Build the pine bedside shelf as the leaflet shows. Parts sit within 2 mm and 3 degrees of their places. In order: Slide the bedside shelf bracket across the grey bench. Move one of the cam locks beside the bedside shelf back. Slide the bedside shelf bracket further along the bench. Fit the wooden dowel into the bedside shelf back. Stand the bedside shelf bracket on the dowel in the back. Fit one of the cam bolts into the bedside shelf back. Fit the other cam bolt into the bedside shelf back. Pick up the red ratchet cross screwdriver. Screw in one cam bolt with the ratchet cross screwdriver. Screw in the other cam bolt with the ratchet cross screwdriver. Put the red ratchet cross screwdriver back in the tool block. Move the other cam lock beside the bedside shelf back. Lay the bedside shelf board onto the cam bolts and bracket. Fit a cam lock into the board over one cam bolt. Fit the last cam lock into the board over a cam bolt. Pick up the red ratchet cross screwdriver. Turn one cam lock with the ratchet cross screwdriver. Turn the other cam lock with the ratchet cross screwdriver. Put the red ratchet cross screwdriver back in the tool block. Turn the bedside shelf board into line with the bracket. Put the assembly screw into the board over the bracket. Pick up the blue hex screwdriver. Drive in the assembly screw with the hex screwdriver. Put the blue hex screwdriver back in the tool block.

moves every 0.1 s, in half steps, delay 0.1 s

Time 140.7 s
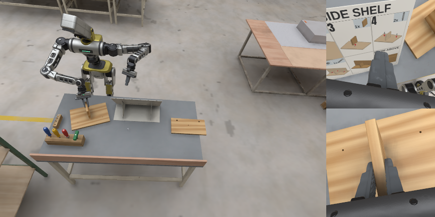C553 R368833493521581445407500464015e287784540 L452784520477582447408500540000e487757614

R498542501
hold
hold
R498550501
R498556501
R498556501
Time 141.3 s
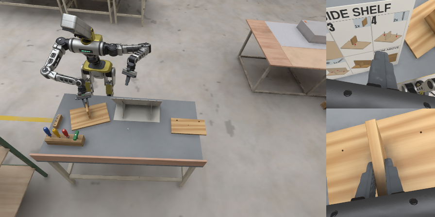C553 R368834493521580445407500464016e287785540 L452784520477582447408500540000e487757614

hold
hold
hold
R498540501
R498526501
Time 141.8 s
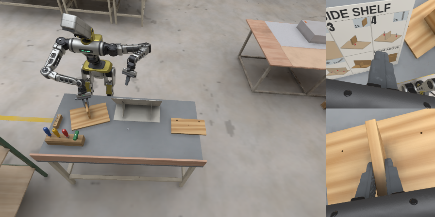C553 R368834493522579443407500464016e286785541 L452784520477582447408500540000e487757614

R498514501
R498504501507500503525e504488495
R499502503
R500498500
R500498500
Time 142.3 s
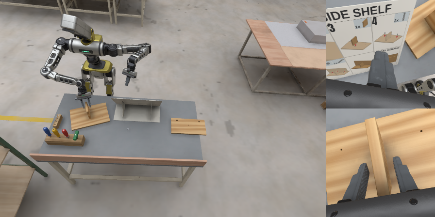C553 R368834493521581445407500464041e286784540 L452784519477582447408500540000e487757614

R498496501
R496484512
R490466522
R484450531
R477442535501498502500
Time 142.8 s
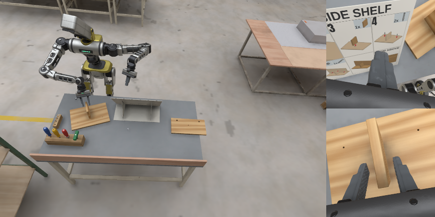C553 R366829496521582446407500464041e285782540 L452784519477582447408500540000e487757614

R458440526500496504500
R435444517497494507500
R412442510496494509500
R398444507498494508500
R400452501499496506500e415462546
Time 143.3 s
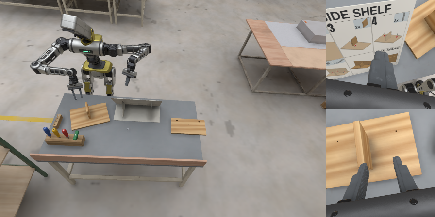C553 R350813501519582445408494460041e271774543 L452784519477582447408500540000e487757614

R408464496e426470548
R427476496501502502500e445482541
R443486495502504499500e460490534
R452488495501504497500
R451490493501506497500
